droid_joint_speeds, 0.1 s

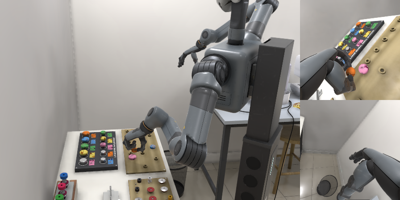R joints 18 140 -52 123 -34 14 156, 444 -413 306, 0 0 -100, 100 0 0, 96, tips 17 -13 122, 29 106 123, 6 107 125, -18 107 121. L joints -14 49 -41 130 -13 -75 80, 390 228 60, 0 0 -100, -92 -38 0, 11, tips 16 -27 108, 26 -65 109, 6 -44 65, -13 -41 57. Torso joints 688. Base. Camera -336 1243 818, 50 -78 -37, -84 -54 2

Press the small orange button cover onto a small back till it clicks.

[-0.02, 0.00, 0.02, -0.01, 0.00, 0.00, 0.01, 0.00, 0.000, 0.000, 0.000, 0.000, 0.000, 0.000, 0.000, 0.000, 0.000, 0.000, 0.000, 0.000, 0.57, -0.07, 0.20, -0.51, 0.56, 0.11, -0.26, 1.00, 0.000, 0.000, 0.000, 0.000, 0.000, 0.000, 0.000, 0.000, 0.000, 0.000, 0.000, 0.000, -0.001, 0.000, 0.000, 0.00]
